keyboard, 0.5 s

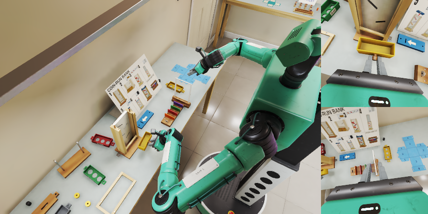R 181 845 953, -53 78 33, 53 0 85, 22. L -61 1064 585, -60 76 25, 38 -1 93, 15. Base. Camera 1936, 0 78 63, 100 1 0

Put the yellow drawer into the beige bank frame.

R> a1 L> a50 f43 s13 e7 x5
